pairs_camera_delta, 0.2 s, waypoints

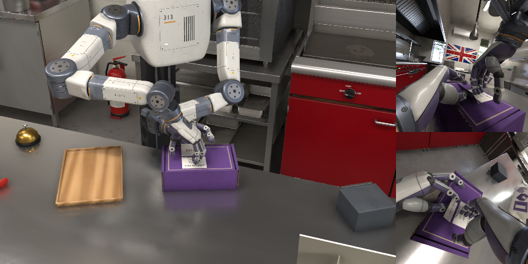R -43 72 1483, -20 85 48, 98 19 7, 54, tips 15 11 124, 21 79 125, 4 81 124, -13 84 121, -27 86 109. L -15 48 1529, 29 76 -58, -80 53 29, 32, tips 13 -41 123, 25 -69 128, 4 -106 125, -13 -107 122, -28 -104 102. Camera 921, 1 -86 -52

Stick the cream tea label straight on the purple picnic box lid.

R: position x=-4 y=+16 z=+11 rotation rx=+1.0 ry=-1.6 rz=+2.2 grip=+15 thumb thumb_x=+0 thumb_y=+0 thumb_z=+0 index index_x=+2 index_y=+18 index_z=+0 middle middle_x=+1 middle_y=+11 middle_z=+4 ring ring_x=+0 ring_y=+0 ring_z=+0 | L: position x=+1 y=+1 z=-2 rotation rx=+0.1 ry=+0.0 rz=+0.1 grip=+3 thumb thumb_x=+2 thumb_y=-3 thumb_z=-1 index index_x=-3 index_y=-13 index_z=+1 ring ring_x=+0 ring_y=+0 ring_z=+0 little little_x=+0 little_y=+0 little_z=+0
